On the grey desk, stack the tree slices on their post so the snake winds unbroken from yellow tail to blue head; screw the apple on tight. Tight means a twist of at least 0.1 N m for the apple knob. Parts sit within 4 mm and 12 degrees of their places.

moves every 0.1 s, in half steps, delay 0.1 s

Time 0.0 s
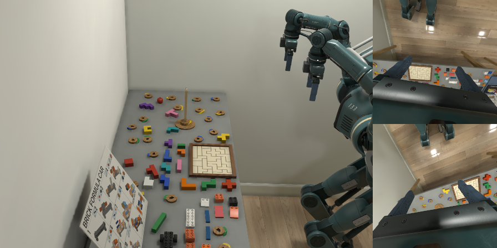C530 R619685707501600501486501401110e680654743 L625679623500600500486500401110e674659580

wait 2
R498502501500504500500
R493506503500508500500
R490510506500514500500e490506508
R488514507502518500500e485510513
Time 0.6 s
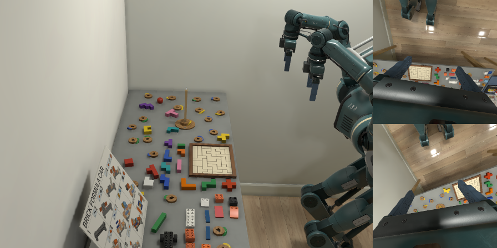C530 R618686708501600501481501402110e680654743 L625679623500600500486500401110e674659580

R483518510502522500500e482512514
R479522510501528502500e482514516
R476526513501534502500e479516520
R474528515500538502500e477518521
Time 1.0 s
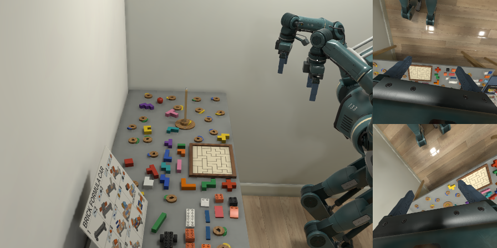C530 R614691710500600502463502407110e676656746 L625679623500600500486500401110e674659580

R472532516499542504500e474522523
R469534518501546504500e474524525
R467536519501552506500e471528526
R465538519498554508500e471530528
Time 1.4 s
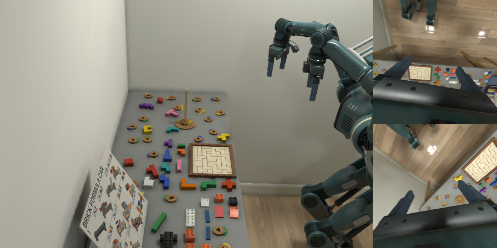C530 R607698714498600503434501425110e671661751 L625679623500600500486500401110e674659580

R463542520496558507500e471534528
R460542522496560507500e473536529
R460542522494562509500e472540531
R462542524493566511500e476542533
